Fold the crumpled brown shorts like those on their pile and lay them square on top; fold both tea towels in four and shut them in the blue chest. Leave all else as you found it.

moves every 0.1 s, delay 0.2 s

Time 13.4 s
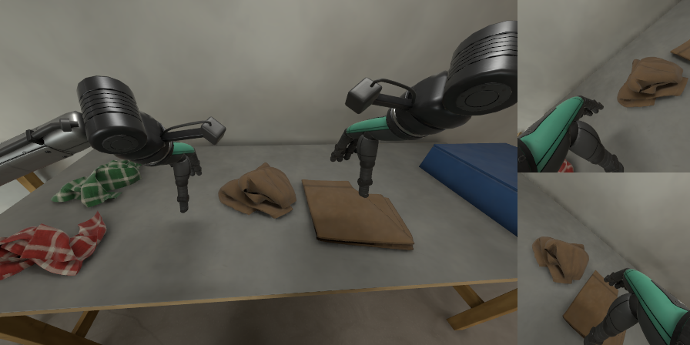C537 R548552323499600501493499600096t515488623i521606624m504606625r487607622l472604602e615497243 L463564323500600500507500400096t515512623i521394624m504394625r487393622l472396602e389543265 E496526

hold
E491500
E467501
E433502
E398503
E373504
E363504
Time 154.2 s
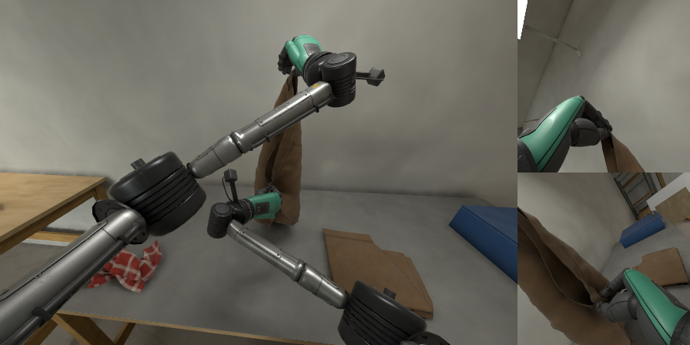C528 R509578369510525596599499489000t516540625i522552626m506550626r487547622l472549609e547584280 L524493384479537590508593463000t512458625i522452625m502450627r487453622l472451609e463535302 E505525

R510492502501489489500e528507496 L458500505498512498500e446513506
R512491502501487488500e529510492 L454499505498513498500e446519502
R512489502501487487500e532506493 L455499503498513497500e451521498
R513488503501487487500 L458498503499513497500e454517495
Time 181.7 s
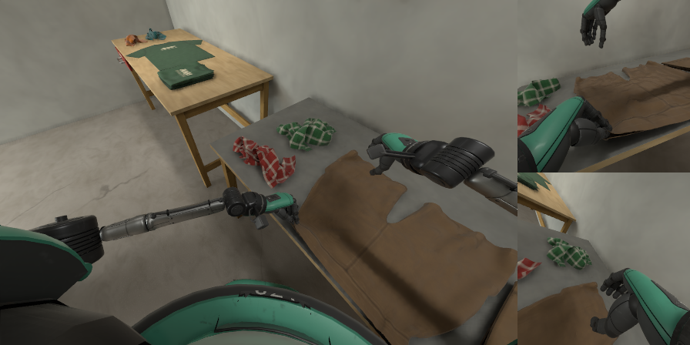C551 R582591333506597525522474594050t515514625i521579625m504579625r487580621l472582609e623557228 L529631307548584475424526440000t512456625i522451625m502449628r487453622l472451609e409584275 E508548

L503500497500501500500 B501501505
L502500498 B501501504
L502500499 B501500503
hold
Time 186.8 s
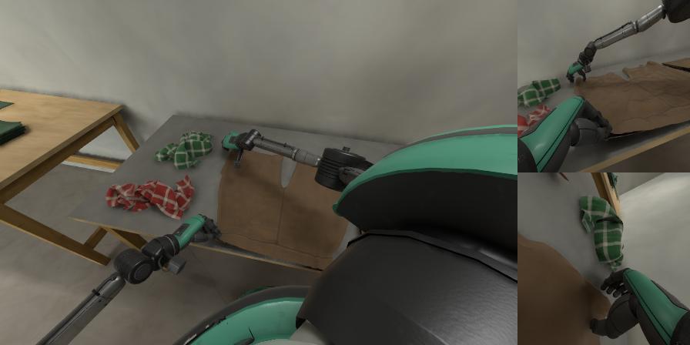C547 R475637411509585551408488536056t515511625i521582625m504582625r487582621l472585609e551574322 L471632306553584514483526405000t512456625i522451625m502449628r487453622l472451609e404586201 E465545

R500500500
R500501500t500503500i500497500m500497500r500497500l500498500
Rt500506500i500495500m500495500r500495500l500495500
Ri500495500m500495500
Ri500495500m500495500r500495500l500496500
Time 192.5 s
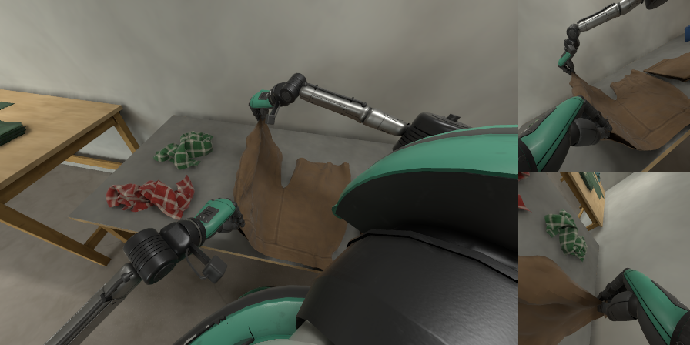C547 R506587404508589545412485546000t512541625i522550626m501551625r488547622l472549610e588549318 L491606302535592518465531412000t512456625i522451625m501448628r487453622l472451609e410590210 E465545

R500500500500501500500
hold
hold
R500499500
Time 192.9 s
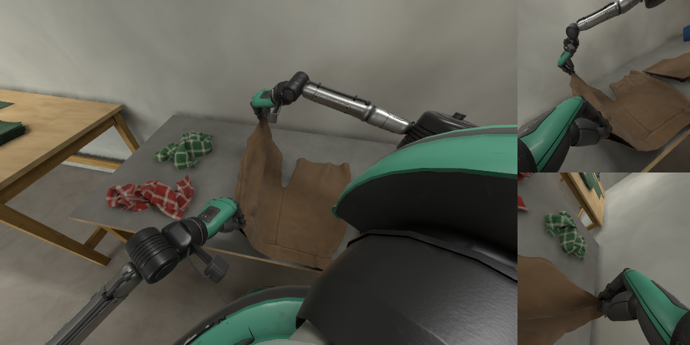C547 R506587404508589544413485546000t512541625i522550626m501551625r488547622l472549610e589549318 L491606301535592518464530412000t512456625i522451625m501448628r487453622l472451609e410590210 E465545

hold
hold
hold
hold
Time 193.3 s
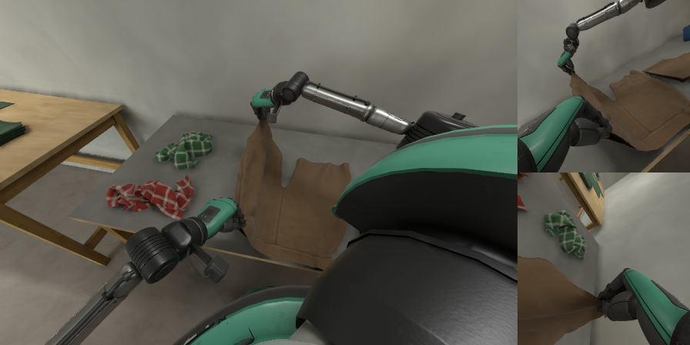C547 R506587404508589544413485546000t512541625i522550626m501551625r488547622l472549610e588549318 L491606302535592518464530412000t512456625i522451625m501448628r487453622l472451609e410590210 E465545

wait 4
B497497500
B492492500
B485485500
B479479500
B474474500
B471470501
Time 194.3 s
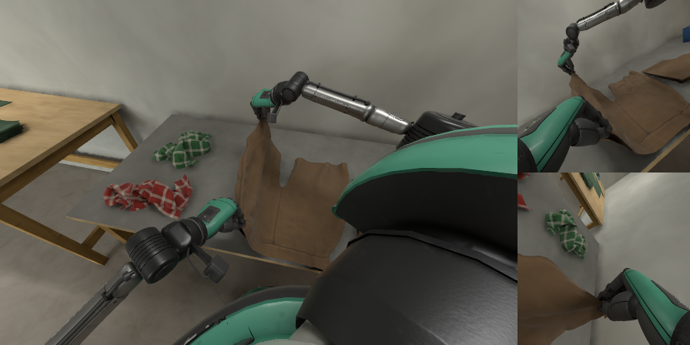C547 R506587404508589544413485546000t512541625i522550626m501551625r488547622l472549610e591549318 L492606301536592517464531412000t512456625i522451625m501448628r487453622l472451609e413590209 E465545

B468467501
B466466500
B466466500
B467466500
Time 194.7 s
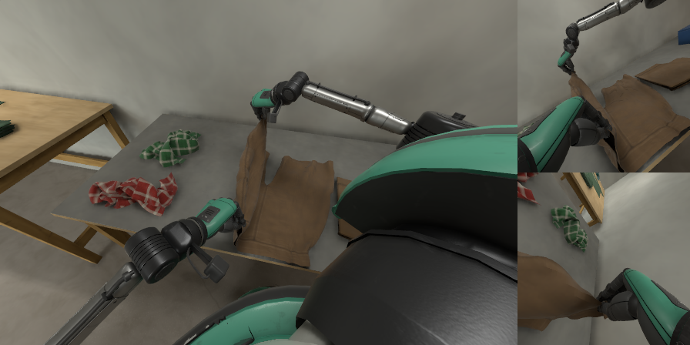C547 R506587404508589544413485546000t512541625i522550626m501551625r488547622l472549610e591549318 L491606301535592518464531412000t512456625i522451625m501448628r487453622l472451609e413590209 E465545

B468467501
B470470500
B475475500
B480480500
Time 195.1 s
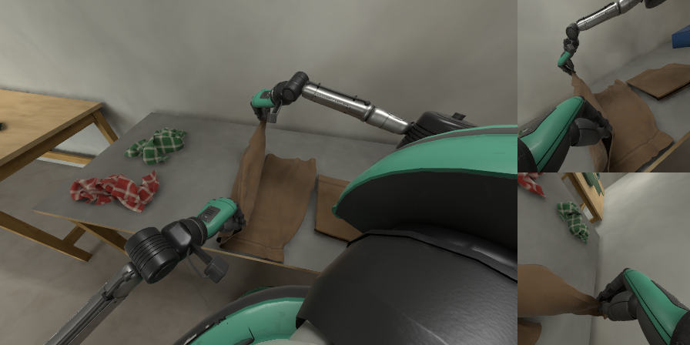C547 R506587404508589544413485546000t512541625i522550626m501551625r488547622l472549610e590549318 L491606302535592518464530412000t512456625i522451625m501448628r487453622l472451609e412590210 E465545

B486486500
B492492500
hold
hold
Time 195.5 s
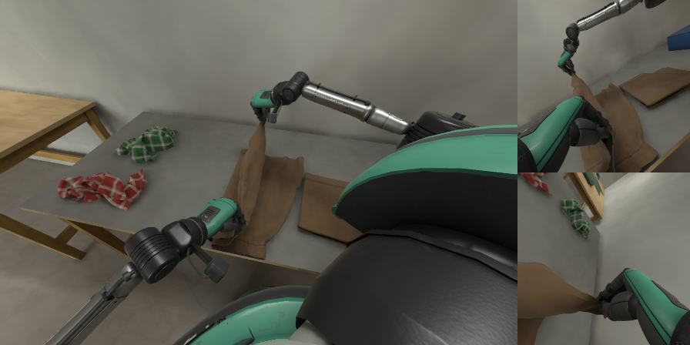C547 R506587404508589545413484546000t512541625i522550626m501551625r488547622l472549610e588549318 L491606302535592518464530412000t512456625i522451625m501448628r487453622l472451609e410590210 E465545

hold
hold
hold
hold
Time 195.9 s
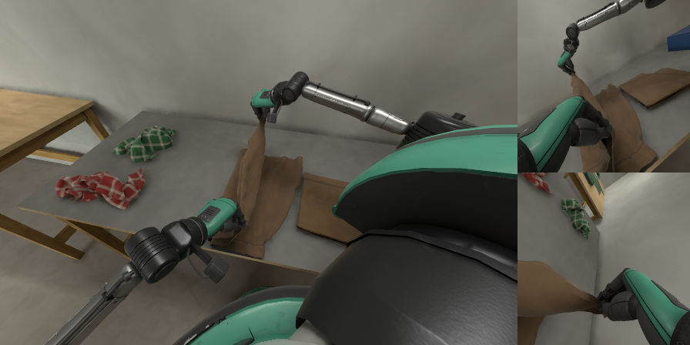C547 R506587404508589544413485546000t512541625i522550626m501551625r488547622l472549610e589549318 L491606301535592518464531412000t512456625i522451625m501448628r487453622l472451609e411590210 E465545

L500499500
hold
hold
hold
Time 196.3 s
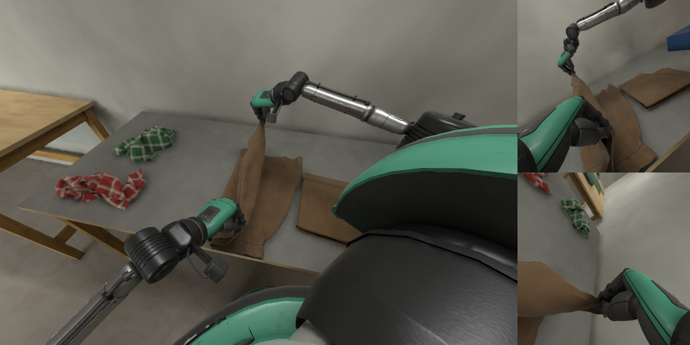C547 R506587404508589544413485546000t512541625i522550626m501551625r488547622l472549610e588549318 L491606302535592518464530412000t512456625i522451625m501448628r487453622l472451609e410590210 E465545

hold
hold
hold
hold
hold
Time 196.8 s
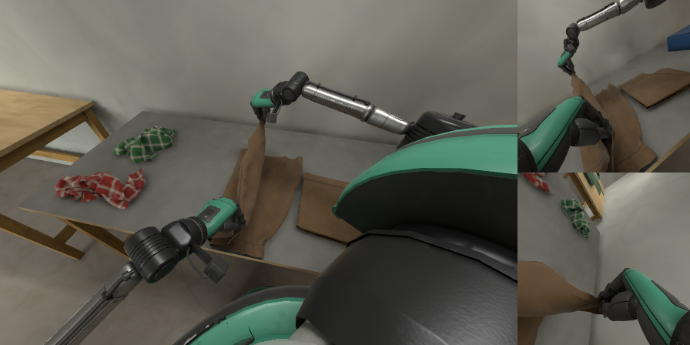C547 R506587404508589544413485546000t512541625i522550626m501551625r488547622l472549610e588549318 L491606302535592518464530412000t512456625i522451625m501448628r487453622l472451609e410590210 E465545

Re499506499
Re497513498
Re495519497
R500499500e494522496
Re492524496
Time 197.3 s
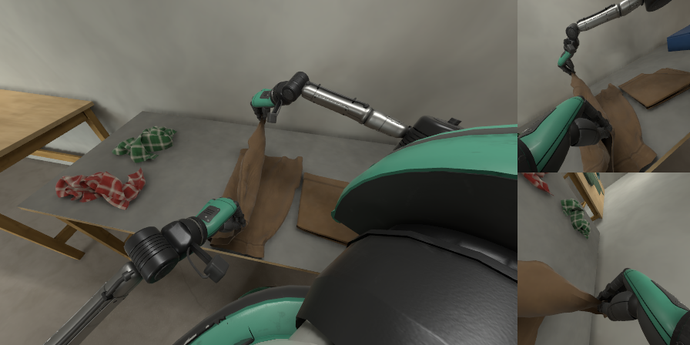C547 R506587404508589544413485546000t512541625i522550626m501551625r488547622l472549610e587553318 L491606302535592518464531412000t512456625i522451625m501448628r487453622l472451609e410590210 E465545

R500499500e490526495
Re487528495
R501499500e485529494
R502500500e484529493 L501500499
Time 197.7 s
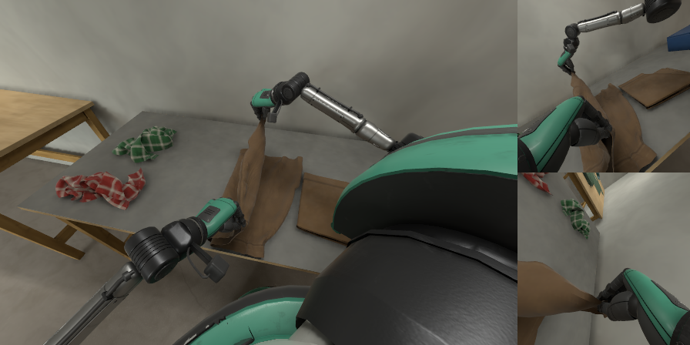C547 R506587404508589544413485546000t512541625i522550626m501551625r488547622l472549610e584563316 L491606302535592518464531412000t512456625i522451625m501448628r487453622l472451609e410590210 E465545

R510502498501500503500e497519488 L505501499501501502500
R520507495501500506500e515509482 L510505497501502504500
R535512491500500510500e533500473 L517509496502503507500
R544518489500499514500e534506463 L522514494503504510500
